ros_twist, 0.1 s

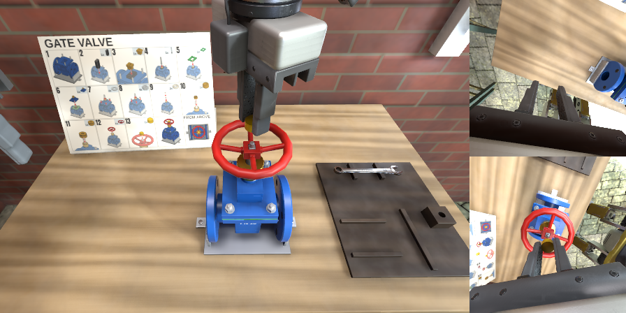R 343 -24 295, 0 0 -100, -86 -51 0, 21. L 300 284 274, 0 0 -100, 17 -99 0, 33. Base. Head 0 49. Camera 118 0 477, 66 0 -75, 0 -100 0

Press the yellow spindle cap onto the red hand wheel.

right_twist: {linear: {x: 0.000, y: 0.000, z: 0.000}, angular: {x: 0.00, y: 0.00, z: 0.00}}
right_gripper: {position: 0.011}
left_twist: {linear: {x: 0.000, y: 0.000, z: 0.000}, angular: {x: 0.00, y: 0.00, z: 0.00}}
left_gripper: {position: 0.033}
cmd_vel: {linear: {x: 0.000, y: 0.000}, angular: {z: 0.00}}
head: {pan: 0.00, tilt: 0.00}
